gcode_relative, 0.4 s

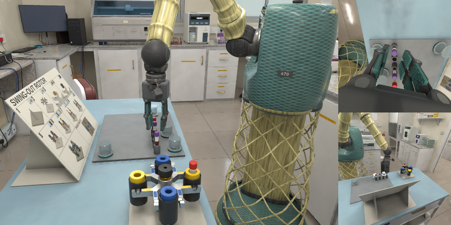R 696 -367 126, 0 0 -100, 28 -96 0, 34. Camera 1387 5 475, -84 -40 -37, -43 90 1

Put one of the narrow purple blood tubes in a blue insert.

G91 G1 X0.4 Y1.4 Z-23.6
